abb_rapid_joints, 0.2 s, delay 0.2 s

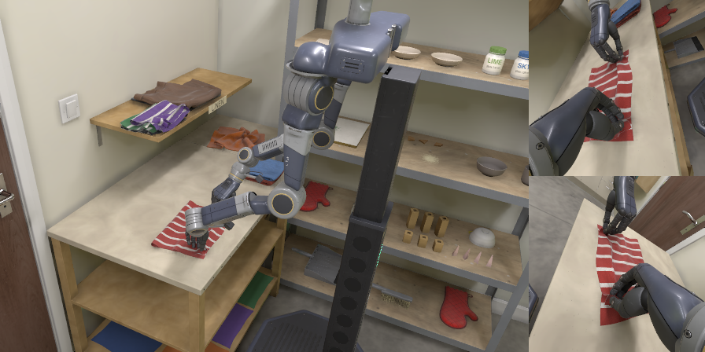R joints -13 13 -1 45 48 -43 -85, 425 -19 824, 2 4 -100, 39 92 4, 1, tips 15 40 123, 21 55 125, 4 57 125, -13 53 122, -28 54 110. L joints 65 12 -61 52 60 -54 -99, 399 196 823, 3 -3 -100, -48 88 -4, 0, tips 15 -41 123, 21 -56 126, 4 -54 125, -13 -52 123, -29 -53 110. Torso joints 842. Base. Camera -221 1254 1837, 31 -80 -50, -91 -40 7
T_ROB_R: MoveAbsJ [-12.7,13.5,-0.9,45.2,48.1,-43.4,-85.4], vmax, fine, tool0;
T_ROB_R: g_MoveTo 1.3;
T_ROB_R: Set_thumb [15.3,39.6,122.9];
T_ROB_R: Set_index [21.0,55.2,125.2];
T_ROB_R: Set_middle [3.8,56.7,124.6];
T_ROB_R: Set_ring [-13.0,53.1,122.1];
T_ROB_R: Set_little [-28.5,54.5,110.1];
T_ROB_L: MoveAbsJ [64.5,12.1,-61.4,52.0,60.0,-54.2,-99.3], vmax, fine, tool0;
T_ROB_L: g_MoveTo 0.0;
T_ROB_L: Set_thumb [15.0,-40.9,123.3];
T_ROB_L: Set_index [20.9,-55.6,125.7];
T_ROB_L: Set_middle [4.0,-54.0,124.7];
T_ROB_L: Set_ring [-12.9,-52.3,122.5];
T_ROB_L: Set_little [-28.7,-53.4,110.1];
Set_torso [841.9];
Set_base [0.0,0.0,0.0];

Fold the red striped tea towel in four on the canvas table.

T_ROB_R: MoveAbsJ [-12.1,13.0,-0.6,45.8,48.1,-44.0,-86.1], vmax, fine, tool0;
T_ROB_R: g_MoveTo 40.9;
T_ROB_R: Set_thumb [15.3,18.7,123.9];
T_ROB_R: Set_index [21.2,74.7,125.4];
T_ROB_R: Set_middle [3.8,74.9,125.1];
T_ROB_R: Set_ring [-12.6,75.2,121.2];
T_ROB_R: Set_little [-27.5,76.5,109.1];
T_ROB_L: MoveAbsJ [65.7,11.7,-61.2,52.3,59.3,-55.1,-100.0], vmax, fine, tool0;
T_ROB_L: g_MoveTo 40.4;
T_ROB_L: Set_thumb [15.0,-18.9,124.3];
T_ROB_L: Set_index [21.1,-74.4,125.0];
T_ROB_L: Set_middle [4.0,-74.4,125.3];
T_ROB_L: Set_ring [-12.1,-75.0,121.3];
T_ROB_L: Set_little [-27.8,-75.4,110.1];
Set_base [-0.1,0.0,0.0];
